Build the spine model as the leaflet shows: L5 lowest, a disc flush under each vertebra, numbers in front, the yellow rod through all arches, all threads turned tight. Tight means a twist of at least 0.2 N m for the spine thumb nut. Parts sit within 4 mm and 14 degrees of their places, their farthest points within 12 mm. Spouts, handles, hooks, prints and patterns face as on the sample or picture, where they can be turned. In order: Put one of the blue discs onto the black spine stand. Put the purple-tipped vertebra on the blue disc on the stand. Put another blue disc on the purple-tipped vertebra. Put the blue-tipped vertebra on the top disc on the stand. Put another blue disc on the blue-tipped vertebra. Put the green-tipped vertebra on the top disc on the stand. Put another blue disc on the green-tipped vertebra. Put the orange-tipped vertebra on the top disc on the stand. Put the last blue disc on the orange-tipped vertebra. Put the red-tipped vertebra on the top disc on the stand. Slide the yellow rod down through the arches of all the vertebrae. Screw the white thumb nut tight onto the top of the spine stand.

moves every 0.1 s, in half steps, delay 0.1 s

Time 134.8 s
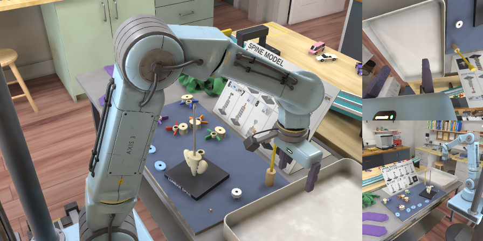C535 R555650411500600499451500587072e485564388

hold
R500496500
R500484500e500484500
R500468500e500466500
R500454500e500456500
R500448500e497456499
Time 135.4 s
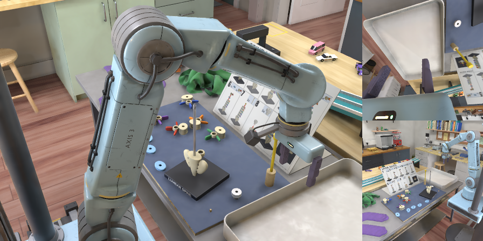C535 R555645411500600499451500587072e485560388

R500448500e497456499
R500458500e500458500
R500462500e500460500
R500462500e500460500
R500460500e500460500
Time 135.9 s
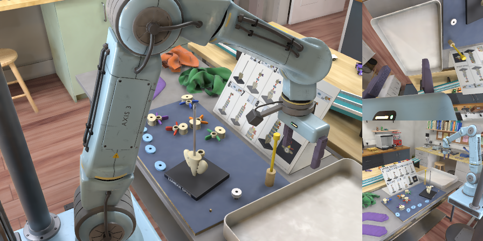C535 R555632411500600499451500587072e485549388

R500462500e500460500
R500470500e503462501
R500482500e506470501
hold
hold
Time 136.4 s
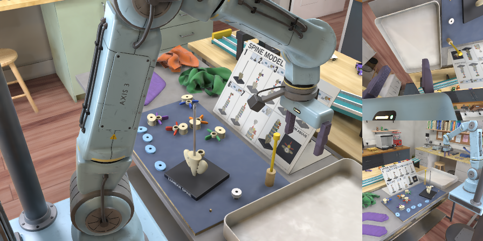C535 R555625411500600499451500587072e485539388

hold
hold
hold
B500505500
B500517500
B500532500
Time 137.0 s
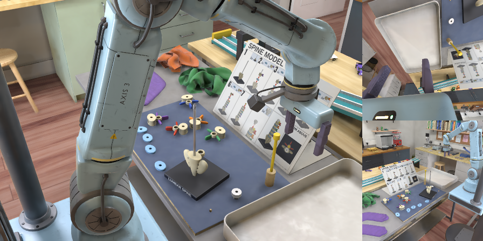C535 R555625412500600499451500587072e485538389

B500544500
B500551500
B500552500
B500547500
B500536500
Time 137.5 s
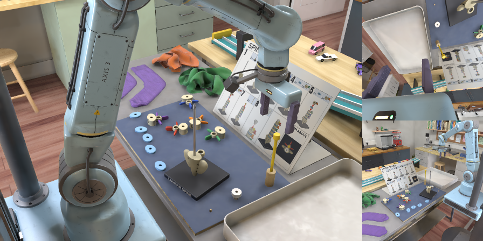C535 R544625432500600499451500587072e474538409

B500520500
hold
hold
hold
hold
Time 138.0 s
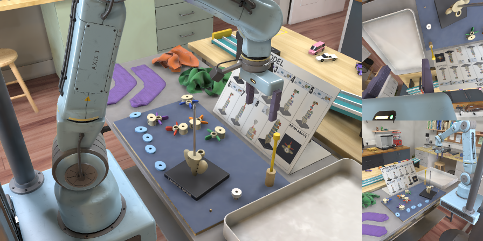C535 R539625441500600499451500587072e469538418

hold
hold
R490500518499494503470
R480500540498488504500
R468500567496480505500
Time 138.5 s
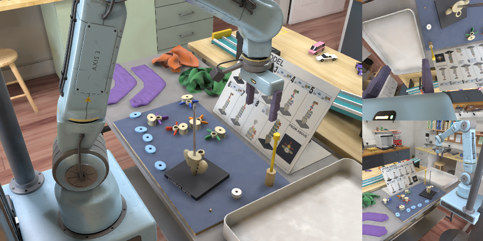C535 R538625442499600499449500586068e469538418

R459502582494474509500
R452506590494470509500
R449514590494470509500
R444524584492470510500
R443532579491468508500
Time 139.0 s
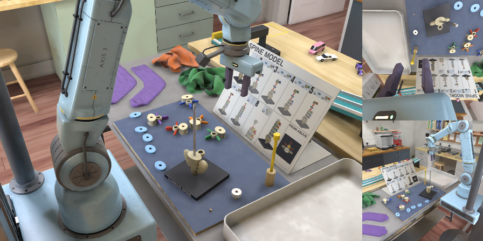C535 R527626463493600493430500572042e470540425

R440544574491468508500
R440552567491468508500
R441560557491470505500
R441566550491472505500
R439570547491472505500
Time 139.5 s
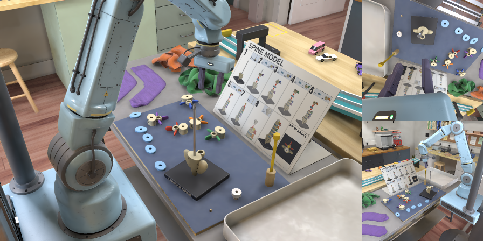C535 R511639482490598481412500548042e475544437

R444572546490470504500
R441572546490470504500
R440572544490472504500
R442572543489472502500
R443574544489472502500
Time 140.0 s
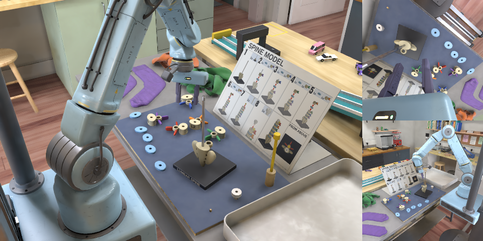C535 R494658495493595470402500522042e480553454

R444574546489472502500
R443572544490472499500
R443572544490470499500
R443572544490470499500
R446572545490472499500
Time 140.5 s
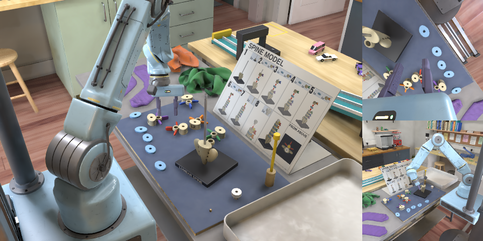C535 R479678507502591459400500495042e477568476

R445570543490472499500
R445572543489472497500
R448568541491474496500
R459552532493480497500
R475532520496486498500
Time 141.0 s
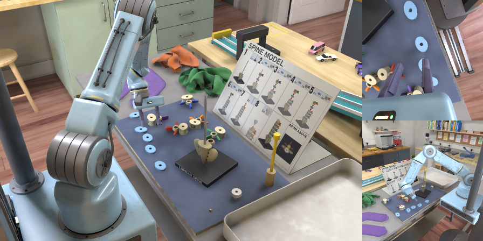C535 R464697518516587453405500469042e467587495

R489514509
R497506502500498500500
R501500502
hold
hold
